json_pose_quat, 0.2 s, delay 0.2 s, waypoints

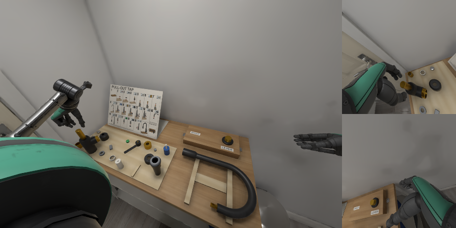R 624 -204 971, -8 86 -50, 91 -15 -40, 96, tips 15 -12 123, 21 106 124, 4 106 125, -13 107 122, -28 104 102. L 219 677 996, 3 2 -100, 41 -91 -1, 42, tips 15 -18 124, 23 -75 126, 6 -76 125, -10 -40 66, -21 -39 60. Base. Head 32 31. Camera 119 48 1341, 67 46 -59, 53 -84 -5
{"right": {"position": [0.624, -0.204, 0.971], "rotation": [0.438, -0.718, -0.484, -0.241], "gripper": 0.096, "thumb": [0.015, -0.012, 0.123], "index": [0.021, 0.106, 0.124], "middle": [0.004, 0.106, 0.125], "ring": [-0.013, 0.107, 0.122], "little": [-0.028, 0.104, 0.102]}, "left": {"position": [0.219, 0.677, 0.996], "rotation": [0.006, -0.978, -0.210, -0.016], "gripper": 0.042, "thumb": [0.015, -0.018, 0.124], "index": [0.023, -0.075, 0.126], "middle": [0.006, -0.076, 0.125], "ring": [-0.010, -0.040, 0.066], "little": [-0.021, -0.039, 0.060]}, "base": [0.000, 0.000, 0.000], "head": [0.566, 0.547]}

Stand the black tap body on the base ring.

{"right": {"position": [0.623, -0.204, 0.971]}, "left": {"position": [0.212, 0.684, 0.986], "rotation": [0.000, -0.974, -0.224, -0.002], "little": [-0.021, -0.039, 0.059]}}
